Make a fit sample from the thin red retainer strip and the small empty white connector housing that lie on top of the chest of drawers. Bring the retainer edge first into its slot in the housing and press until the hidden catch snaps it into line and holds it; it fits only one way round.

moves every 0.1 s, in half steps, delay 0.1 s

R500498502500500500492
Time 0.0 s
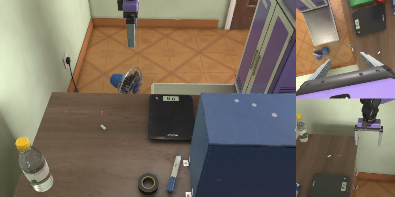C546 R485645472500600500497500400110e430590535

R497500494500488500500
R491506485500470500485
R482514471500448500500
R473524456500428500492
R467530447500416500500
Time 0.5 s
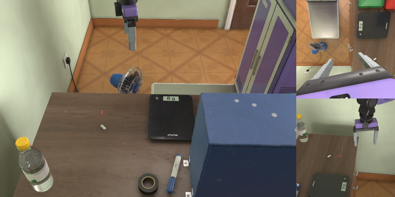C546 R481649465501600501534500406087e431595532

R465534444498414500493e508518478
R465536444498414500500e510514476
R465536446498414500492e511516473
R467538447498412500500e511514473
R467540447498412500493
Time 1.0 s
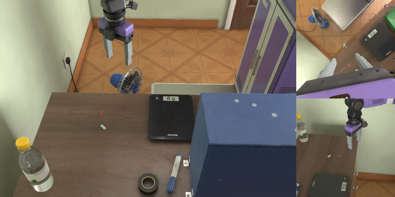C546 R472660450501600501592500462072e434600525

R468542449498414500500
R468544451496414501492
R470548453496414503500e515514473
R473550454498414502493e518512468
R474554458498412500500e517516472
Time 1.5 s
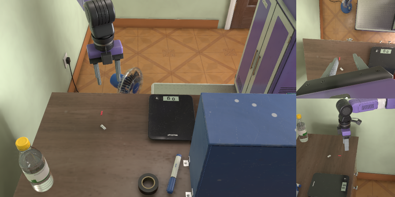C546 R462675435500600501587499549050e438605517

R477558464498412500492e516524479
R480562469498414500500e518526476
R484566472498414500500e518526478
R490562482498416500500e515524485
R494552489498422500500e511522494
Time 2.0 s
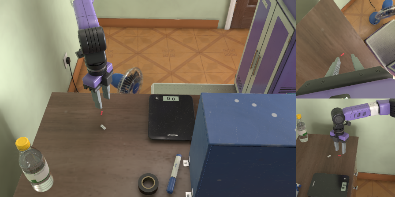C546 R458691428501600501531499595042e443612511

R497538494496440501500e506516497
R500524498498466500500
R500512502498484500500
R500504502
hold
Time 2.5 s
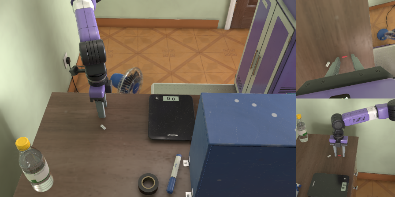C546 R457699427501600500501500600042e444615510

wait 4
R503494504
hold
R500494502
hold
hold
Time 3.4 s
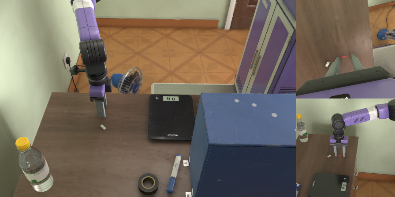C546 R457698427500600500501500600042e444614510

R502498502500500500494
R502498500
R502500498
R501500496500500502494
R501502496
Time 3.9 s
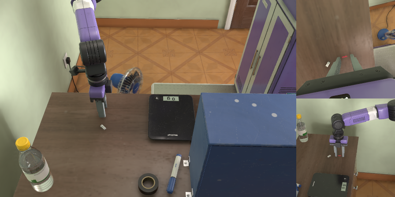C546 R457699426500600500501500600030e445615509

R502504498500500500500
R502506500
R502506502
R500506502
R500496502
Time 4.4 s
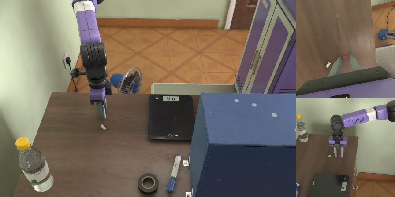C546 R457700426500600500501500600030e446616509

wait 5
R502498502500500500494
hold
hold
R500496502500500500494
hold
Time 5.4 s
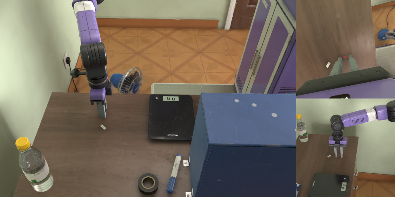C546 R457700426500600500501500600019e446616509

R500496502500500500494
hold
hold
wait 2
R502488500500494500500
R504478497500486500500
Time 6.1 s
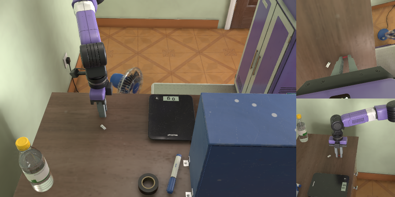C546 R457699426500600500499500600019e446615509

R508470486498468500500
R511466471498448500500
R515472460500438500500
R518484456500436500500e532486457
R515496460500438502500e533490461
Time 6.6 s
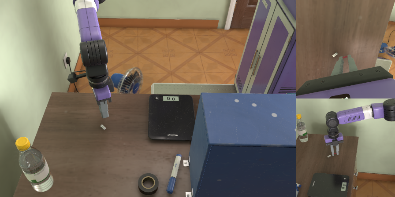C546 R461693417500600500454500589019e451611501

R512502469498444500500e526496468
R508506480498462500500
R504506491498480500500
R502506498
R500504502
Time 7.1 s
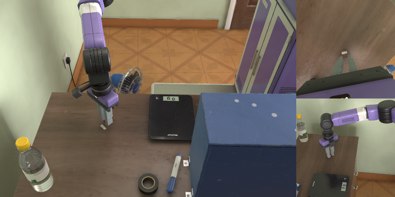C546 R462695412500600500429500570019e455612496

hold
R500498502
hold
hold
R500498502
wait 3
R500500500
R500502500
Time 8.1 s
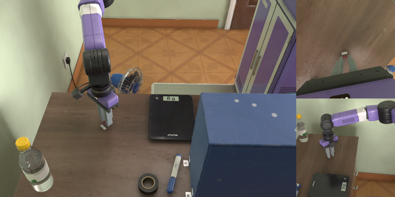C546 R462696412500600500429500571019e455612496

R500506500
R498506500
R498504500
R498502498
R499500496
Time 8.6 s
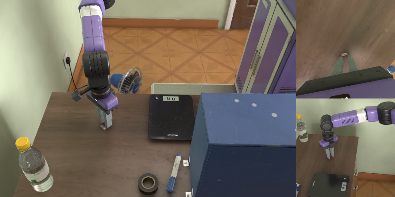C546 R462698412500600500429500571019e456613495

R499498496
R498498498
hold
R500496500
R500496500
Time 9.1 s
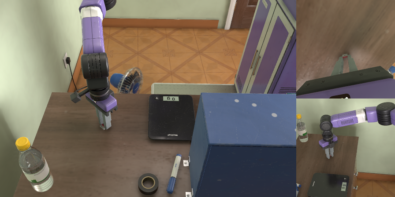C546 R461698411500600500429500571019e457613495

hold
hold
R500496502500500500510
R500496502500500500509
hold
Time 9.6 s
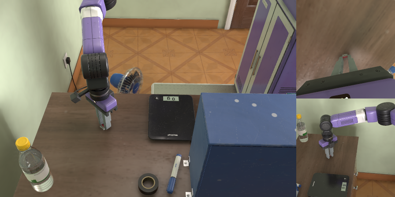C546 R461698411500600500429500570029e457613495

hold
R500498502500502500500
R500494502500518500500
R502488502500542500500
R500488500500572500500e501498496
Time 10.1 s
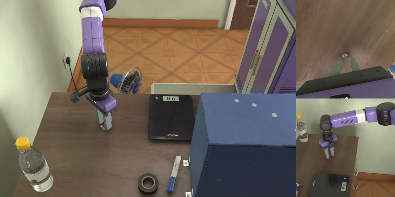C546 R461697411500600500441500581028e457613495

R495494497500598500500e505496493
R495498495500612500500
R495498495500616500500
R496498499500610500500e505502493
R496496499500600500500
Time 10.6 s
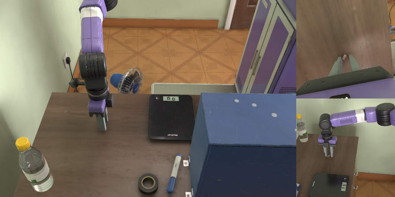C546 R460697409501600500528500596028e458614494

R498494498500576500500
R502496500500546500500
R502496502500522502500
hold
R500498502500500500500
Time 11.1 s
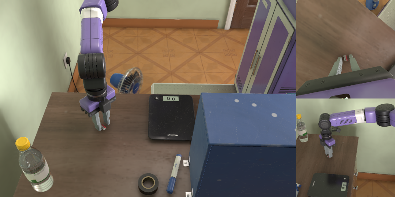C546 R459697409500600500571500571028e459614493

hold
hold
R502500502
R500504502
R500508502
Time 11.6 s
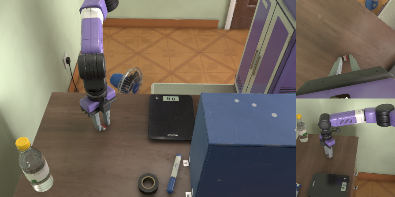C546 R459698409500600500570500571028e459615493

R501508504
R501504504
R500500502
R502498502500500500494
hold
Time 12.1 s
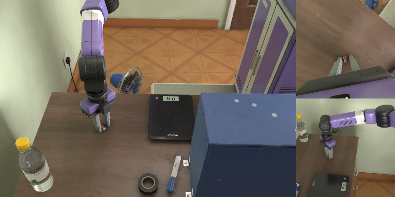C546 R459700409500600500570500571028e459616493

R500496502
hold
R500496502500500500494
hold
R500496500500500500494
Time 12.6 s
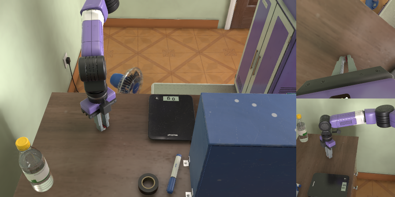C546 R459700409500600500570500571016e459616493

hold
R502498502500500500497
hold
R500498502500500500497
hold
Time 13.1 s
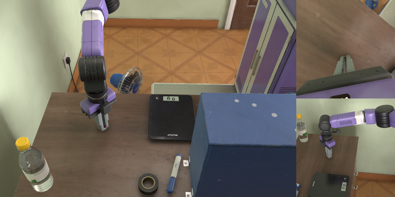C546 R459700409500600500570500571009e460616493

hold
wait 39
R500498502498500500510
hold
R500498502500500500500
hold
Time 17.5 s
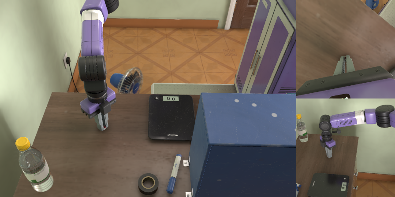C546 R459700409500600500570500571019e459616493

R502496502500500500503
R500486502
R500476502500500500523
R502458502
R502440502500500500537e488466502
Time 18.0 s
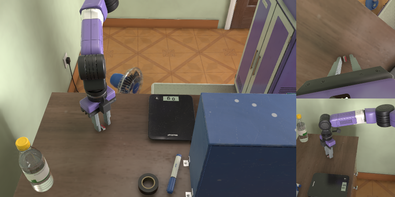C546 R459697409500600500570500571045e458614494

R500424500e487454505
R500418500500500500540
R500426502500500500530
R500438502
R500454502
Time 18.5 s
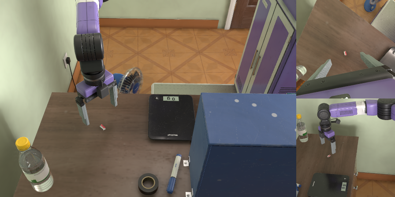C546 R459678409500600500570500571110e455604495

R502468502
R502482502
hold
R500496502
hold
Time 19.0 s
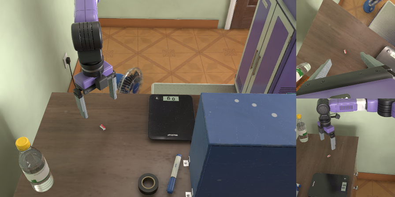C546 R459672409500600500570500571110e455602495

hold
hold
hold
hold
hold
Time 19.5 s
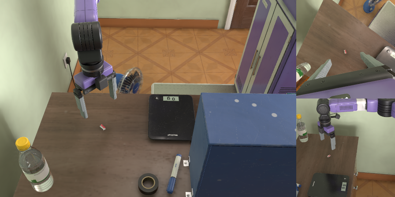C546 R459672409500600500570500571110e455602495

hold
hold
hold
hold
hold
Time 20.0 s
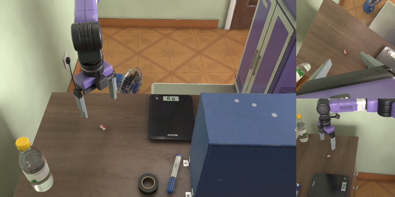C546 R459672409500600500570500571110e455602495

done
